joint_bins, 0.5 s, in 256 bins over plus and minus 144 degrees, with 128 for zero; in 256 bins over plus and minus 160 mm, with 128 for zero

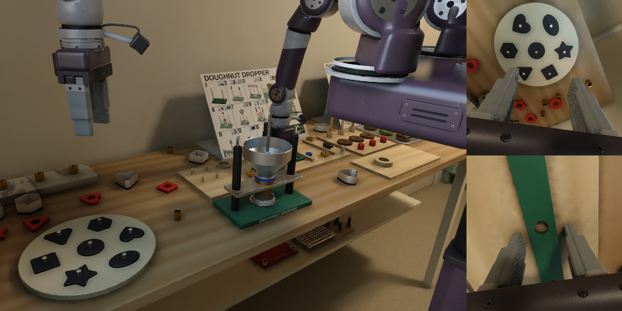R joints -8 68 29 71 0 12 -71, 449 -132 26, 0 0 -100, -98 18 0, 48. L joints 40 34 22 83 0 42 0, 404 476 290, 0 0 -100, -64 76 0, 60. Torso joints 878. Base. Camera -170 740 480, 63 -68 -38, -72 -69 3

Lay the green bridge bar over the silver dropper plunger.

128 129 128 127 128 128 128 55 128 128 128 128 128 128 128 163 128 128 128 128
